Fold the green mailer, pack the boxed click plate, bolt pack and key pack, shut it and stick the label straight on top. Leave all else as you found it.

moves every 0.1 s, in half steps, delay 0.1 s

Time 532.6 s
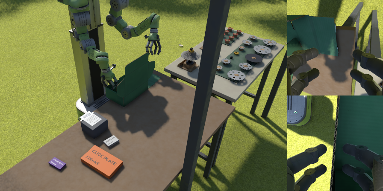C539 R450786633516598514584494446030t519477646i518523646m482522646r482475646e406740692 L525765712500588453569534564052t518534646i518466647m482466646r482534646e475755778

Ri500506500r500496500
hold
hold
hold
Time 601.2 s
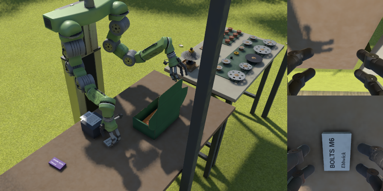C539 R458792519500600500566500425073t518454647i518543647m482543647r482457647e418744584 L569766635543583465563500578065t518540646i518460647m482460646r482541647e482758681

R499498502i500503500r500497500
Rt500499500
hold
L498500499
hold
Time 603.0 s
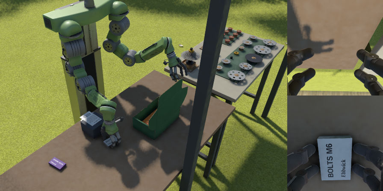C539 R459798519500600500565500424058t518462647i518537646m482536646r482463646e418746584 L569767635543583465563500578065t518540646i518460647m482460646r482541647e482758681

R499498502i500495500r500506500
Ri500495500m500495500r500505500
Rt500501500i500494500m500494500r500505500
Rt500504499i500495499m500495499r500504499
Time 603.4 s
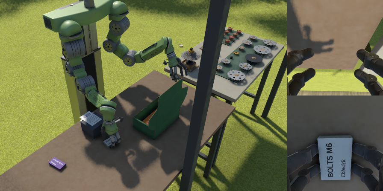C539 R459798519500600500565500424047t518468647i518531647m482531647r482468647e418746584 L569767635543583465563500578065t518540646i518460647m482460646r482541647e482758681

Rt500509498i500490498m500489498r500511498
Rt500514496i500484495m500484495r500517495
Ri500483495m500483495r500518495
hold
Rr500516496
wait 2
R499452502
R501408503e508460490
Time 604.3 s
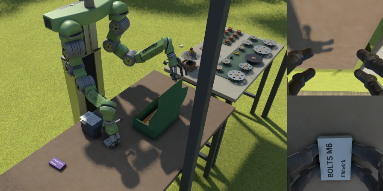C539 R459798519500600500565500424044t518470646i518530646m482530646r482470646e418746584 L569767635543583465563500578065t518540646i518460647m482460646r482541647e482758681

R510390508e512454489 Le500500500
R523408518500498500500
R553438537499496502500e527472501
R579466554501494503500e537490504
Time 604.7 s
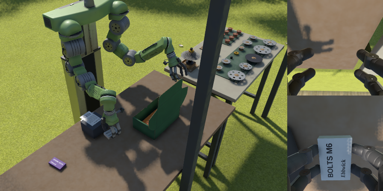C539 R462778522500600499566499425044t518470646i518530646m482530646r482470646e421737583 L569767635544583465563500578065t518540646i518460647m482460646r482541647e482758681

R593480563501492503500e544492508
R596482564499490502500
R594482566499492502500
R592482565500492500500 L497498501
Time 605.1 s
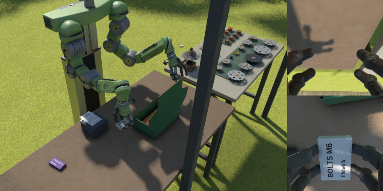C539 R482774534498600499570501429044t518470646i518530646m482530646r482470646e430734586 L569767635543583465563500578065t518540646i518460647m482460646r482541647e482758681

R592482565500492500500
R594482566500492500500
R595482564500492500500
R595482564500492500500
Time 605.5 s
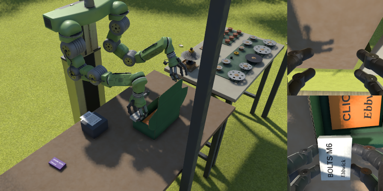C539 R499771546497600499573502432044t518470646i518530646m482530646r482470646e438730587 L569767635544583465563500578065t518540646i518460647m482460646r482541647e482758681

R592482565500490500500
R592484565500492500500
R585492560496494501500
R580504557493496502500
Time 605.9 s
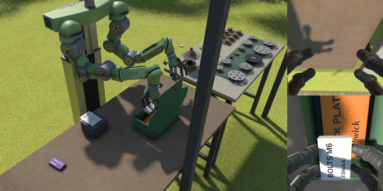C539 R518768559495600498577503437044t518470646i518530646m482530646r482470646e452723590 L569767635544583465563500578065t518540646i518460647m482460646r482541647e482758681

R571520553488500504500
R561534546486502504500
R535556529489502502500
R511572510
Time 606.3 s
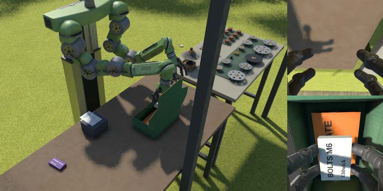C539 R534772570491599491578501437044t518470646i518530646m482530646r482470646e465720595 L569767635544583465563500578065t518540646i518460647m482460646r482541647e482758681

R498574499
R495562496
R495546496
R496532499
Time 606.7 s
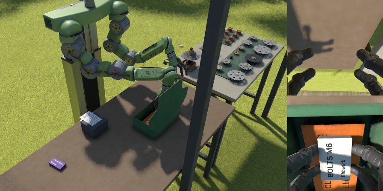C539 R536785571491599489577500437044t518470646i518530646m482530646r482470646e466728596 L569767635543583465563500578065t518540646i518460647m482460646r482541647e482758681

R498514499
R497504501
hold
hold
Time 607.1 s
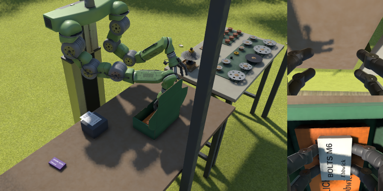C539 R536790571491599489578500437044t518470646i518530646m482530646r482470646e466730596 L569767635543583465563500578065t518540646i518460647m482460646r482541647e482758681

Rt500511497i500485496m500485496r500515496
Rt500509498i500487497m500487497r500513497
Rt500506499i500491498m500491498r500509498
Rt500502500i500497500m500497500r500503500
Rt500499500i500501500m500501500r500499500
Rt500499500i500501500m500501500r500499500
Rt500498500i500501500m500501500r500498500
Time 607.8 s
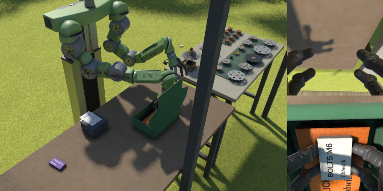C539 R536790571491599489578500437048t518469647i518532647m482532647r482468647e466730596 L569767635543583465563500578065t518540646i518460647m482460646r482541647e482758681

Rt500498500i500502500m500502500r500498500
Rt500497500i500502500r500498500
hold
Rt500498500i500502500m500502500r500498500
Rt500497500i500503500m500504500r500496500
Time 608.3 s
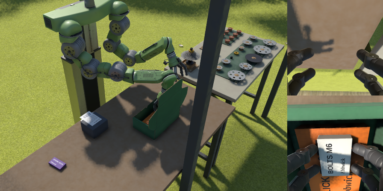C539 R536790571491599489578500437053t518465647i518535647m482534647r482466647e466730596 L569767635543583465563500578065t518540646i518460647m482460646r482541647e482758681

Rm500503500
hold
Rt500498500i500503500m500502500r500498500
Rt500497500i500503500m500503500r500497500
Ri500503500m500503500
hold
Rt500498500i500503500m500503500r500497500
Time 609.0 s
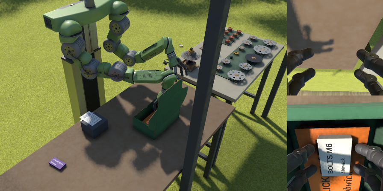C539 R536790571491599489578500437065t518460647i518541647m482541647r482459647e466730596 L569767635543583465563500578065t518540646i518460647m482460646r482541647e482758681

Rt500497500i500503500m500503500r500497500
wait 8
R496498499
hold
hold
hold
R496464501
R495430503
